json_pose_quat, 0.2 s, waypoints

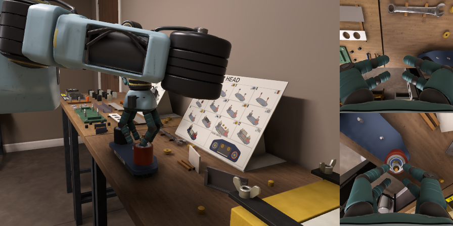R 315 -105 113, 0 0 -100, 64 -77 0, 26, tips 18 -21 131, 19 21 131, -19 21 131, -19 -20 131. L 423 261 205, 0 -1 -100, 2 -100 1, 24, tips 19 20 109, 19 -20 109, -19 -19 109, -19 20 109. Base. Camera 62 -745 334, 46 86 -21, 88 -47 3
{"right": {"position": [0.315, -0.105, 0.113], "rotation": [0.000, -0.941, -0.338, -0.001], "gripper": 0.026, "thumb": [0.018, -0.021, 0.131], "index": [0.019, 0.021, 0.131], "middle": [-0.019, 0.021, 0.131], "ring": [-0.019, -0.020, 0.131]}, "left": {"position": [0.423, 0.261, 0.205], "rotation": [0.004, 1.000, 0.008, 0.000], "gripper": 0.024, "thumb": [0.019, 0.020, 0.109], "index": [0.019, -0.020, 0.109], "middle": [-0.019, -0.019, 0.109], "ring": [-0.019, 0.020, 0.109]}, "base": [0.000, 0.000, 0.000]}

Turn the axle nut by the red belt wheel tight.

{"right": {"position": [0.324, -0.111, 0.112], "rotation": [-0.003, -0.782, -0.623, 0.000], "index": [0.019, 0.021, 0.132], "ring": [-0.019, -0.020, 0.130]}, "left": {"ring": [-0.019, 0.019, 0.109]}}
